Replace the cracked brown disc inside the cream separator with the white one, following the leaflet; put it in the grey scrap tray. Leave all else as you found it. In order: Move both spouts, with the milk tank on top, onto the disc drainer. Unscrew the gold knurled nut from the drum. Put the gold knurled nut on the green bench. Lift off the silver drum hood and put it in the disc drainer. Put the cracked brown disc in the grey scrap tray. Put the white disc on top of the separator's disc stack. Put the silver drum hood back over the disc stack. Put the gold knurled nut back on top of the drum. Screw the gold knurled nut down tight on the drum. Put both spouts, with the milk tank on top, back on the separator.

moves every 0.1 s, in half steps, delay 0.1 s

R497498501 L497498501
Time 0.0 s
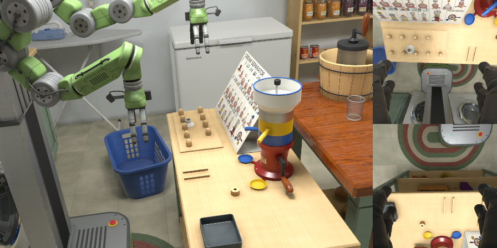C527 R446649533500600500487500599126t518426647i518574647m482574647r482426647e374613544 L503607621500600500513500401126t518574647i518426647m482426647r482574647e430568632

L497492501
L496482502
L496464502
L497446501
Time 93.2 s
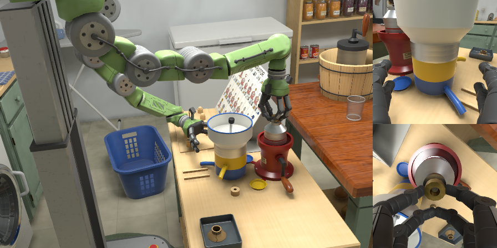C527 R563658554495600496568500427024t518480646i518521646m482505641r482495641e495593526 L508691580560510421420500439126t518574646i518426647m482426646r482574647e423631599

Rt500522491i500468485m500485492r500515492
Rt500521492i499469486m500486493r500514493
R494498501500526500500t500520492i499470486m500488493r500513493e504490500 Le502502501
R491498506500574500500t500519492i499471487m500488494r500512494
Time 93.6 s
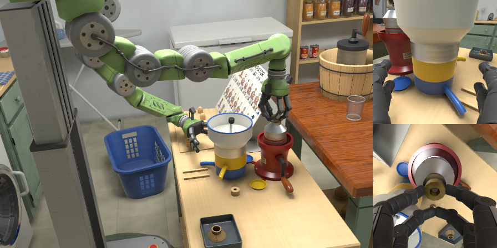C527 R563657554495600496562500422025t518480646i518521646m482505641r482495641e495592526 L508691580560510421420500439126t518574646i518426647m482426646r482574647e423631599

R491498511500606500500t500519493i499472488m500489495r500511494
R494498513500614500500i499473489m500490495r500510495
R498498515500616500500t501518493i499473489
R500498514500616500500i499474489m500491495r500509495
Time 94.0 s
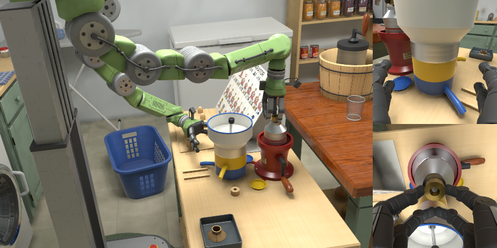C527 R562657558493600501483500401025t518480646i518521646m482506641r482495642e495595526 L508691580560510421420500439126t518574646i518426647m482426646r482574647e423631599

R504498512501616498500t500517494i499475490m500492496r500508496
R508498510501616498500t500516494i499475490
R509498508500616500500i499476490r500508496
R511498505500618500500i499476491m500493497r500507497
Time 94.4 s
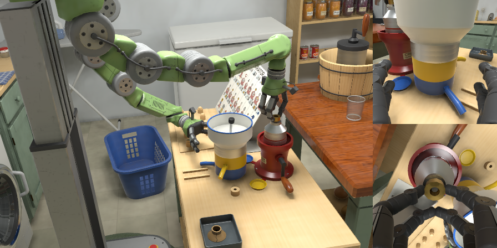C527 R564657560496600506419500441025t518480646i518521646m482506641r482494642e495597526 L508691580560510421420500439126t518574646i518426647m482426646r482574647e423631599

R513498501500616500500i499477491
R513498499500616500500t500516494i499477491
R513498494500616500500i499477491
R513498491500616500500i499477491m500494497r500507497
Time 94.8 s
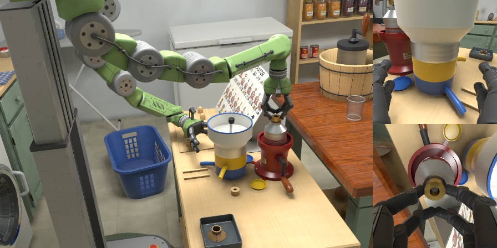C527 R568658561502600506403500526025t519480646i518521646m482506642r482494642e495598526 L508691580560510421420500439126t518574646i518426647m482426646r482574647e423631599

R510498488500616500500t500515494i499477491
R507498485500616500500i499477491r500506497
R505498484500616500500i499477491
R502498482500616500500i499477491
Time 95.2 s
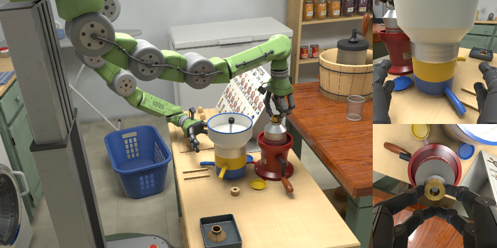C527 R571658558506600502469500595025t518480646i518521646m482506642r482494642e496599526 L508691580560510421420500439126t518574646i518426647m482426646r482574647e423631599

R497498482500616500500i498477491
R495498482500616500500i498477491r500507497
R492498483500616500500i498477491
R488498485500616500500i498477491
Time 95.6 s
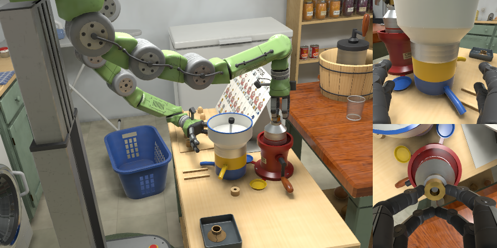C527 R570658555505600497554500584025t518480646i518521646m482506642r482494642e496599526 L508691580560510421420500439126t518574646i518426647m482426646r482574647e423631599

R484498488500616500500t500508497i499488496m500497498r500503498
R483498489500616500500t500501500i500499500m500499500r500501500
R485498493500590500500t500499500i500501500m500501500r500499500
R490498496500544500500t500499500i500501500m500502500r500498500
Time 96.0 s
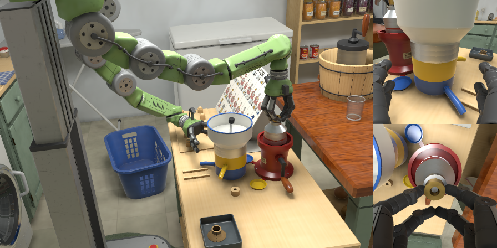C527 R568658553502600494597500524028t518478647i518522647m482507642r482493642e495600526 L508691580560510421420500439126t518574646i518426647m482426646r482574647e423631599

Rt500498500i500502500m500502500r500498500
Rt500498500i500502500m500503500r500497500
Rt500492500i500508500m500515503r500485503
R498498499500498500500t500494500i500506500m500517504r500483504
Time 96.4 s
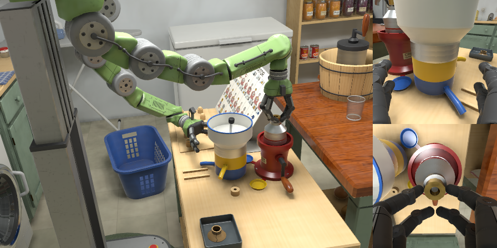C527 R567658553501600494599500514033t518476647i518525647m482510642r482490642e495600526 L508691580560510421420500439126t518574646i518426647m482426646r482574647e423631599

R503498499500464500500t500497500i500503500m500515503r500485503
R509498501500416500500m500509502r500491502
R511498505500392500500e503500502
R511498509500386500500e502502501 Le503498502
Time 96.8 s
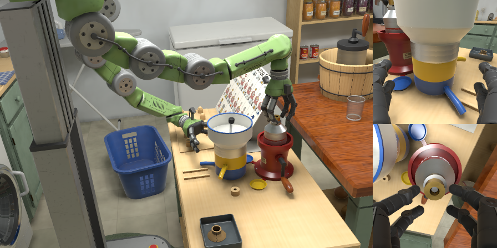C527 R569658553503600494585500553042t518471647i518529647m482527646r482473646e496599526 L508691580560510421420500439126t518574646i518426647m482426646r482574647e423631599

R507498511500384500500r500498500e502500501
R504498512500384500500m500501500r500499500e502494501
R500498514500384500500
R498496515501384498500
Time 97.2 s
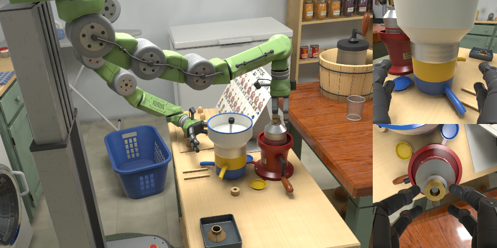C527 R571658557506600499502501600042t518471647i518529647m482529646r482471647e496599526 L508691580560510421420500439126t518574646i518426647m482426646r482574647e423631599

R493498515501384498500
R490500512500384500500
R487498509500384500500
R486496508500384500500
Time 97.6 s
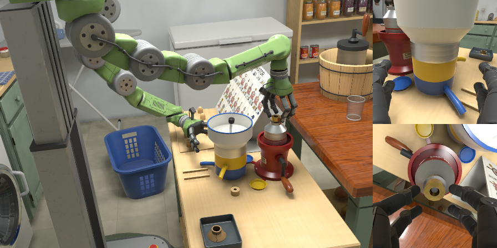C527 R569658560504600505424500564042t518471647i518529647m482529646r482471647e496600526 L508691580560510421420500439126t518574646i518426647m482426646r482574647e423631599

R482498505500384500500
R480500502500384500500
R481498497500386500500
R483498494500384500500
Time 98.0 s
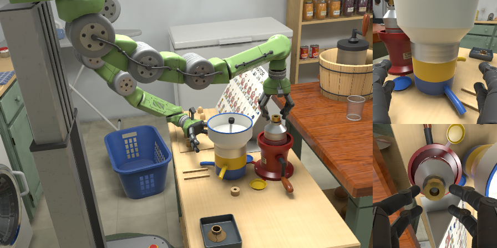C527 R566658561499600506402500482042t518471647i518529647m482529646r482471647e495599526 L508691580560510421420500439126t518574646i518426647m482426646r482574647e423631599

R484498492500384500500
R484498488500384500500
R487498487500384500500
R489500484500384500500
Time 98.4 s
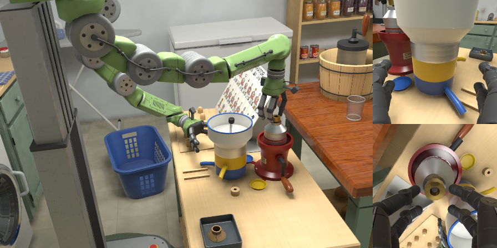C527 R563658559495600503452500412042t518471647i518529647m482529646r482471647e495597526 L508691580560510421420500439126t518574646i518426647m482426646r482574647e423631599

R493498481499384502500
R497498482500384500500t500501500i500498500m500499500r500501500
R502496482500384500500t500507500i500493500m500494500r500507500
R504498483500386500500t500511500i500489500m500489500r500511500e504474500 Le502502501
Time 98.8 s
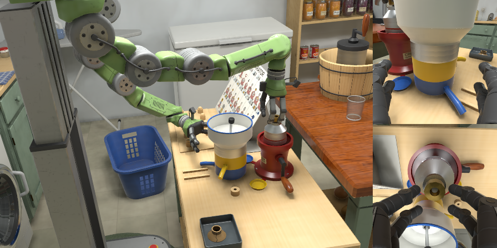C527 R562658556494600498527500404040t518472647i518528647m482528646r482472647e495595526 L508691580560510421420500439126t518574646i518426647m482426646r482574647e423631599

R503498488500420500500t500507498i500490497m500490497r500510497
R499500494500466500500t500518493i500474489m500474490r500526489
Rt500529485i500459477m500462478r500538478
R498496499t500533482i500456472m500464477r500536477
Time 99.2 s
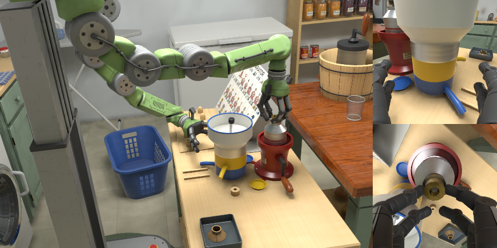C527 R563658554495600495569500427025t518479646i518520646m482508641r482493641e495592526 L508691580560510421420500439126t518574646i518426647m482426646r482574647e423631599

R498496499500502500500t500532484i500456474m500474484r500526484
R496496502500536500500t500530486i500458477m500476487r500523487
R492496509501584498500t500529486i500460478m500478487r500521488
R491496514501610498500t500527488i500461480m500479488r500520489
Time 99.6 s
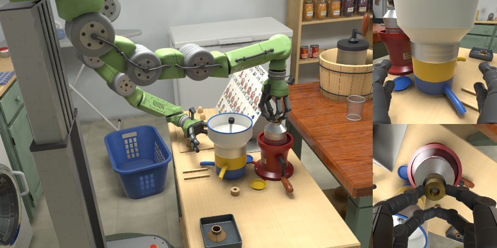C527 R563658555494600496553500415024t518480646i518520646m482505641r482496640e496592526 L508691580560510421420500439126t518574646i518426647m482426646r482574647e423631599

R493496515500616500500t500525489i500463482m500481490r500518490
R499496513500616500500t500523490i500466483m500483491r500516491
R501498513500616500500t500522491i500467485m500485492r500515492
R504498512500616500500t500521492i500469486m500487493r500513494
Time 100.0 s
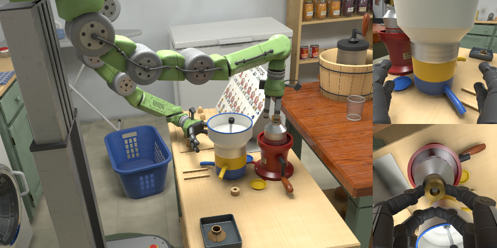C527 R563658558494600502468500405024t518480646i518520646m482505641r482495641e495595526 L508691580560510421420500439126t518574646i518426647m482426646r482574647e423631599

R508498510500616500500t500520492i500471487m500488494r500512494
R510498506501616498500t500519493i500472488m500489495r500511495
R513498506499616497500t501518493i500473489m500490495r500510495
R513498501500616500500i500474489m500491495r500509495
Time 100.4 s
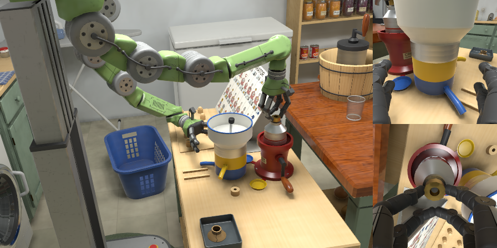C527 R566658561499600506403500476025t518480646i518521646m482506642r482495641e495598526 L508691580560510421420500439126t518574646i518426647m482426646r482574647e423631599

R514498497500616500500t500517493i500475490m500492496r500508496
R513498494500616500500t500517494r500507497
R513498491500616500500t500516494i500476491m500493497
R510498488500616500500
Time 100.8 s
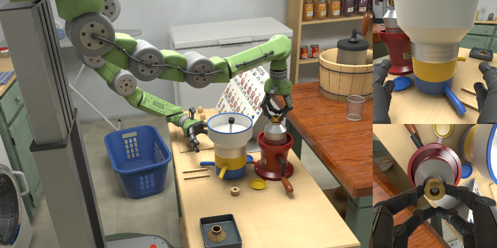C527 R569658560504600505420500560025t518480646i518521646m482506642r482494642e496598526 L508691580560510421420500439126t518574646i518426647m482426646r482574647e423631599

R507498485500616500500
R504498483498616499500i500477491r500506497
R502496482498616499500t500515494m500494497
R497498482500616500500
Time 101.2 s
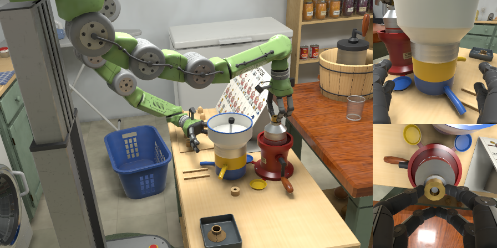C527 R571658557506600500495500600025t518479646i518521646m482506642r482494642e496599526 L508691580560510421420500439126t518574646i518426647m482426646r482574647e423631599

R493498481500618500500i500478491
R490496482500616500500i500477491
R488498485500616500500t500514495i500479492
R484498488500616500500t500506498i500490497m500497499r500502499
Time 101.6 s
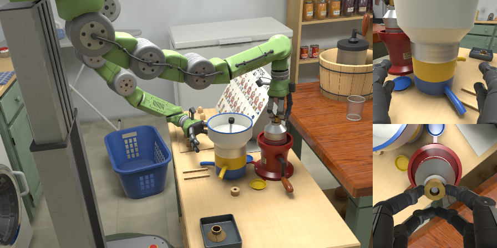C527 R570658554504600495575500567025t518479646i518521646m482506642r482494642e496599526 L508691580560510421420500439126t518574646i518426647m482426646r482574647e423631599

R482496491500614500500t500499500i500501500m500501500r500499500
R487498494500580500500i500501500
R493498496500534500500t500499500i500501500m500502500r500499500
Rt500499500i500502500m500502500r500498500
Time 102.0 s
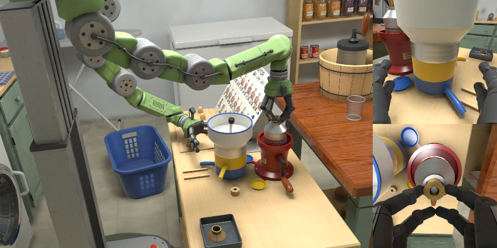C527 R567658553501600494599500515029t518477647i518523647m482508642r482493642e496600526 L508691580560510421420500439126t518574646i518426647m482426646r482574647e423631599

Rt500497500i500504500m500504500r500496500
Rt500492500i500508500m500515503r500484503
R498498499500496500500t500493500i500505500m500517504r500483504
R502498501500460500500t500497500m500514503r500485503
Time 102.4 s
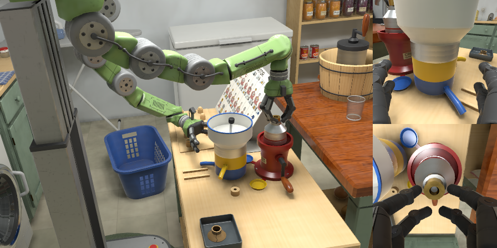C527 R567658553501600494599500515043t518470647i518529647m482520645r482480644e496599526 L508691580560510421420500439126t518574646i518426647m482426646r482574647e423631599

R507498504500414500500t500501500m500508502r500492502
R510498506500390500500m500504501r500495501e502502501
R509500508500384500500
R507498511500384500500
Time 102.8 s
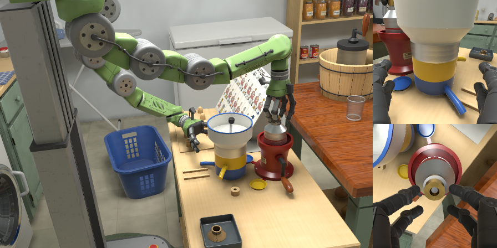C527 R570658554505600496561500579042t518471647i518529647m482528647r482472646e496600526 L508691580560511421420500439126t518574646i518426647m482426646r482574647e422632599

R503496514500384500500m500501500
R500498514501384498500
R496500514500386500500
R494498513500384500500
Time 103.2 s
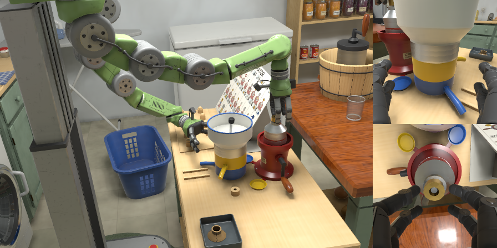C527 R571658558506600500489500599042t518471647i518529647m482528647r482471646e496600526 L508691580560510421420500439126t518574646i518426647m482426646r482574647e423632599

R491498514502384501500
R487498509502384501500
R484498506501384498500
R481498504501386498500
